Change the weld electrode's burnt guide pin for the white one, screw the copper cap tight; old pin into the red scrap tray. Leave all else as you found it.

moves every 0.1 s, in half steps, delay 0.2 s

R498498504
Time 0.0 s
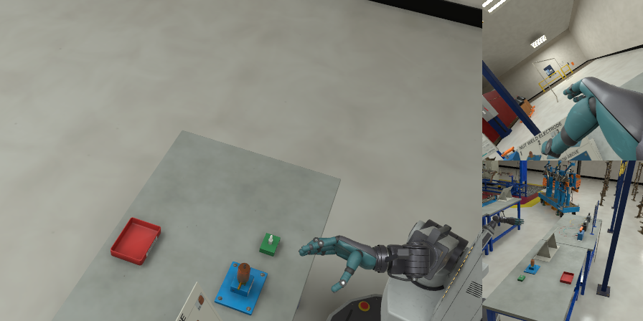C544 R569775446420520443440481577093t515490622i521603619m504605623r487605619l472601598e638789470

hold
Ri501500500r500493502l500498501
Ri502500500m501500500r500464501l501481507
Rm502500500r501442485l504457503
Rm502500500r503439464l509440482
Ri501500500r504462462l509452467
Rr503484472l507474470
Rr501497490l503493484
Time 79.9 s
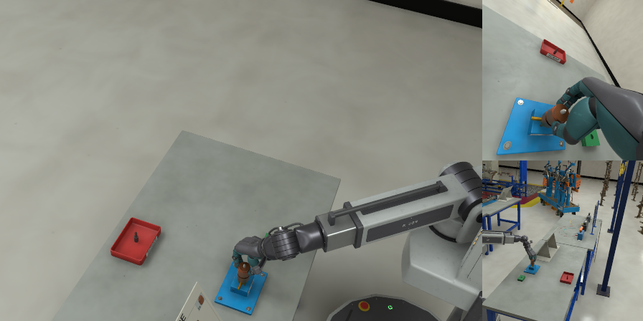C544 R533859504500600498436501576030t514523621i524568623m507568622r492529564l483531556e577805494

R500500502502602496500t504522493i497487497
R500500500500600496500
R500502500500594498500t503517496i498490498m499493498
R500502502500574498500t501506498i499496499m500497499
R500502502500550496500t499500500i501500500m500501500r500500499
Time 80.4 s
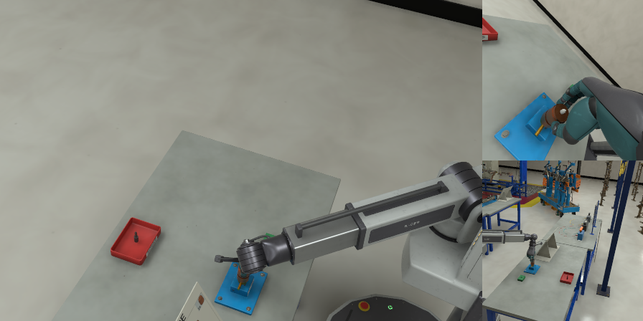C544 R533859504499600500525501597030t515523621i524569623m507568623r492529564l483531556e554806485

R498500502500512496500t499499500r499500500
R498500502500474498500i500501500m500501500r499500500
R500500502500438498500t501500500m500501500r500500499
R500500502500412500500t501498500i500502500m501502500r500500499
R500498502500396500500t500494500i500506500m501508500r500500503l500500502
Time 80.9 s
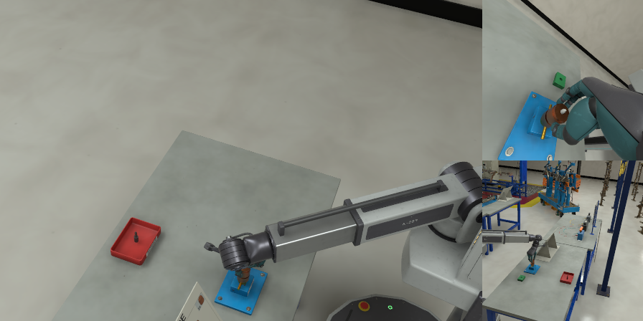C544 R533859504500600500551500586034t514521622i525570623m507570623r492529565l483531556e546806486

R500498502500390500500t500495500i500506500m500508500r500499505l500500508
R500500502500388500500t500498500i499505500m499505500r500501509l500500506
R500500502500388502500l500501509
R500498502500388502500l500501505
R500498504498388502500r499502505l500501507
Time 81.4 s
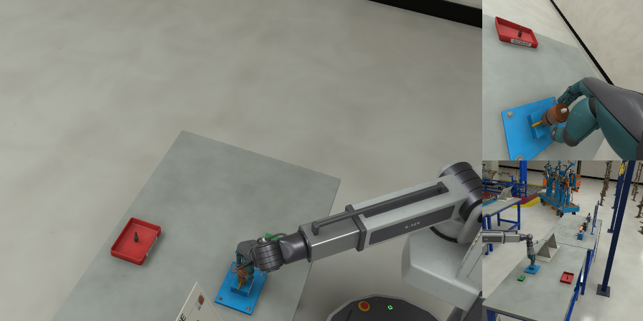C544 R533859504501600500461501592046t514516622i524577623m507578623r492528570l482531562e570806489

R500500504498390502500r499501503l500501504
R500500504498394502500
R500498504498398502500r500501501l500501502
R498498504498400502500
R496498504498398500500
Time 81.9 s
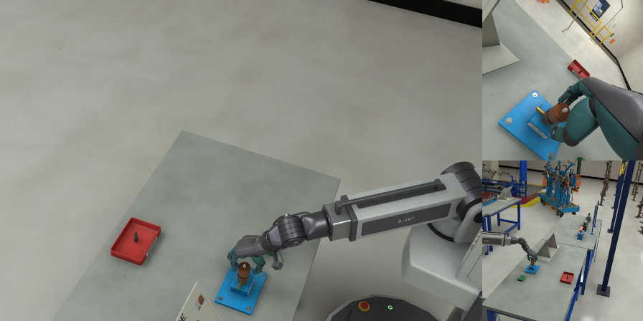C544 R533860503501600500401501515046t514517622i524578623m506578623r491531578l482532569e585805509

R496498504498394500500
R498498504496390500500
R498500504496388498500
R496500502498388498500
R498498502498386498500
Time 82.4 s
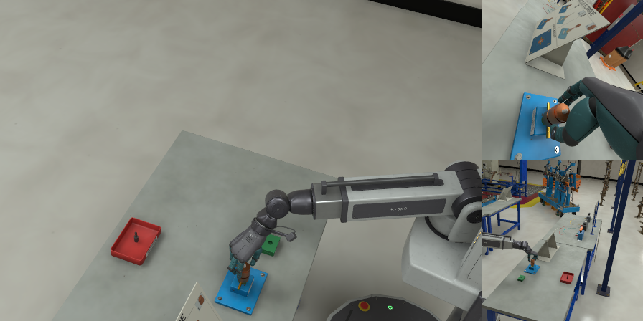C544 R533859504500600501432501427046t514517622i524578623m506578623r491532579l482532570e574805527

R498498502498386498500t501503500i500497500m500496500
R498500504498388496500t501506500i500495500m500495500
R498500504500390496500t500509500i500495500m500495500
R498498502500394498500t500503500i500495500m500495500
R498498502500410498500t500499500i500495500m500495500
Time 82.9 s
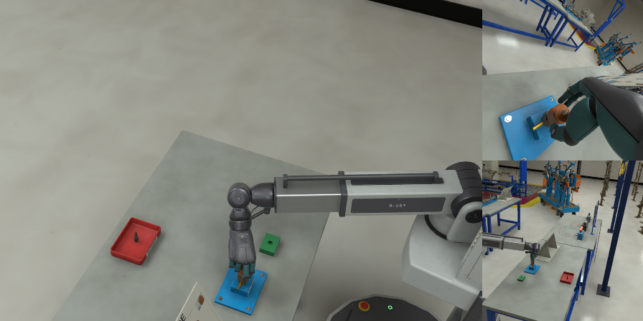C544 R533859504499600500529500404040t515519622i524575623m506575623r491532579l482532570e547806530

R498498502502434496500t501511497i499494499m500494498r500499498l501500499
Rt503531489i498486497m499486495r500499496l501499497
R498498502500510498500t505544478i497476493m499478490l501499496
R500498502500548500500m499478490r500499496l502499496
R502498502500578500500t505541479i498475492m500477489r500499496l502499496
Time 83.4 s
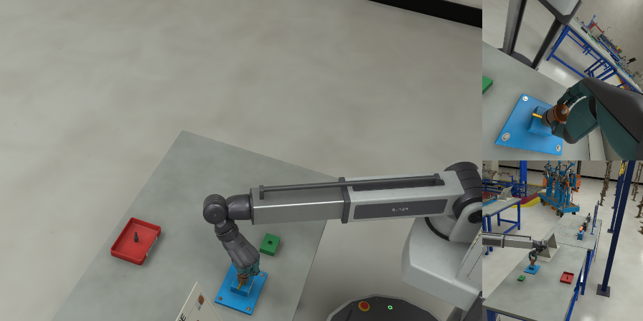C544 R533859504500600500583500444030t516524621i523570623m506570623r491531578l482532569e533806519

R502498502500596500500t504537482i498477493m500479491r500499496l501500496
R500498502498606500500t503532486i498481495m501483493r500499496l501499496
R500498502498612500500t503527490i497486497m500486495r500499496l501499496
R500498502498614500500t502521493i497489498m501489497r500499496l501500496
R500498502498612502500t502517494i498490498m500491497r500499496
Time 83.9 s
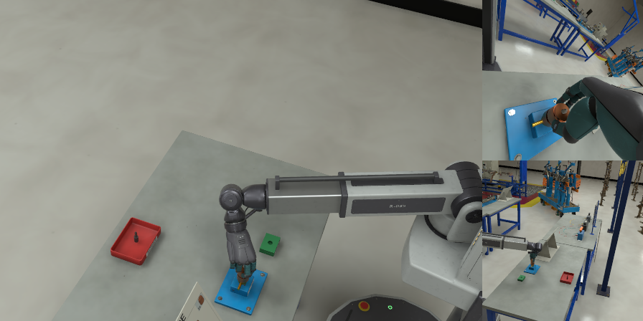C544 R533859504500600501526501403028t515525622i525569623m505569622r492530572l484531562e547806530

R500498502500612502500t502514496i498492499m500492498r500499496
R500498502500612502500t501512497i499493499m500493498r500500496l500500499
R500498502500612502500t502515496i498491498m500491497r500500496
R502498502500608502500t502518495i498490498
R500498502500602504500t503519494i498489497m499489496r500500497
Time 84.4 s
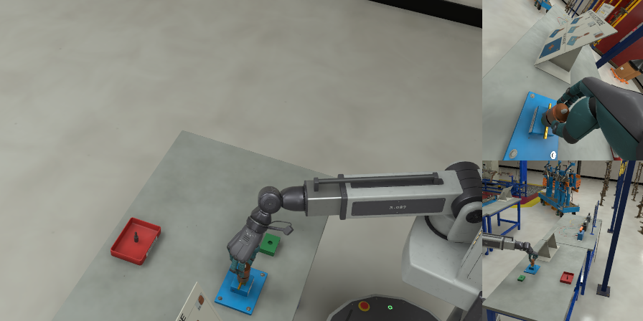C544 R533859504502600500429501429031t515524622i524570623m506570623r492528567l484531558e574805527

R500498502502598502500t503523492i498486497m499487495r500500497
R500498500502600502500t503525491i498485497m499486495
R500498500502602502500t503528489i498483496m500484494
R500498502502606502500t504528489
R498498502502610500500t504527490
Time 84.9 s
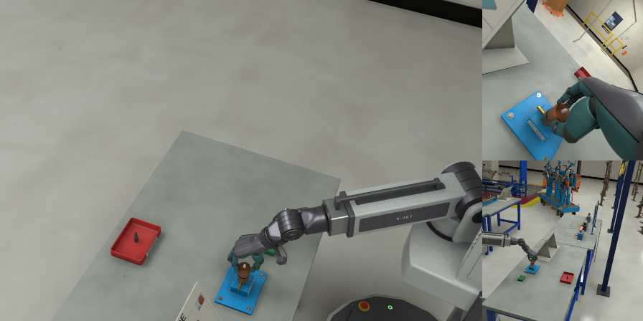C544 R533860504501600499402501518029t515525621i524570623m505569623r492528565l484530557e585805509

R498498502502612500500t504525491i497485497m500485495
R498498502502612498500t503523492i497486497m500487495
R498498502502614498500t503522493i497488497m500488496
R498498502502612498500t502519494i498489498m500490497l500501500
R498498502502608498500t502517495i498490498m500491497
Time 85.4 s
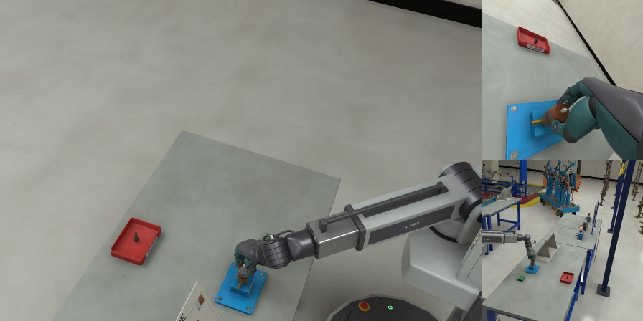C544 R533860504500600499463501593029t515525622i524570623m506569623r492528565l484530557e570806489

R498498502500600498500t502513497i499492499m500493498
R498498502500578498500t501504499i499497499m500498499r499500500l500499501
R500498502500554496500t501500500i500501500m500501500r500500501
R500498502500528498500
R498498502500510498500t500500499i500501500
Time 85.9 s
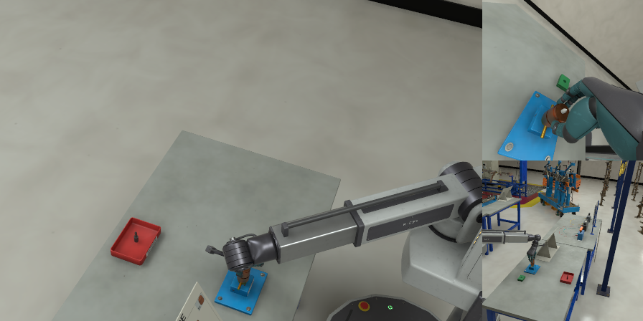C544 R533860504499600500551501586031t515524622i524570623m506570623r492528564l483531556e546806486

Rt500499500m500501500
Rt500498500i500503500m500503500
Rt500494500i500506500m500507500r500500503l500500502
Rm500506500r500501506l500501508
R500500502500488500500t500497500i500503500m500503500l500501507
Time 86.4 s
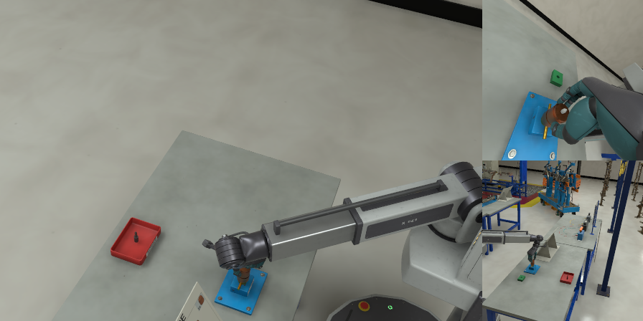C544 R533859504500600500562500578036t515522622i524573623m506572623r492528566l483530557e542806487

R500500502500470500500l499502509
R500500502500444500500r499501503
R500500502500418500500r499501503l500501506
R500498502500402500500r499501503
R500498502500394502500r500501503
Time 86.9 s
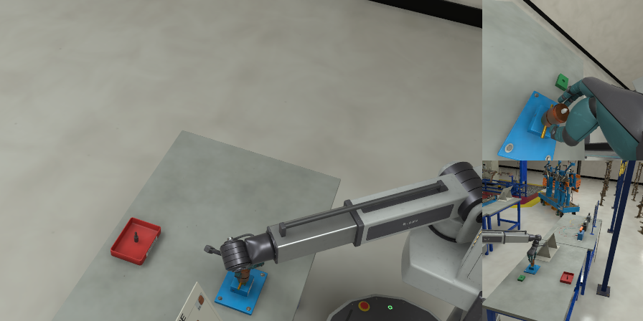C544 R533860504500600500543500590045t515517622i524578623m506578623r492530573l482532566e548806485

R500500504500390502500r500501502
R502500502500388502500l500501501
R502500502498386502500
R500498504498388502500
R500498504498390502500
